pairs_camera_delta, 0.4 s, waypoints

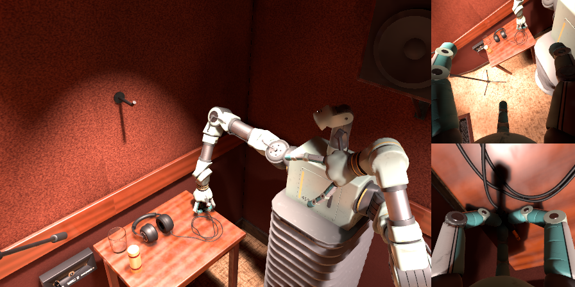R -63 340 1912, 0 84 55, -99 -9 14, 10, tips 0 -11 131, 15 8 132, -10 4 131. L 261 86 1055, -55 22 81, 71 -38 59, 142, tips 0 82 147, 71 -41 147, -71 -41 147. Camera 1333, 0 -84 -55

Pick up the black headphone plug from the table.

R: position x=+0 y=-2 z=-2 grip=+4 thumb thumb_x=+0 thumb_y=-3 thumb_z=+0 index index_x=+1 index_y=+1 index_z=+0 middle middle_x=-3 middle_y=+1 middle_z=+0 | L: position x=-49 y=+40 z=+49 rotation rx=+1.4 ry=-1.1 rz=+2.8 grip=-19 thumb thumb_x=+0 thumb_y=-15 thumb_z=+2 index index_x=-15 index_y=+9 index_z=+2 middle middle_x=+15 middle_y=+9 middle_z=+2
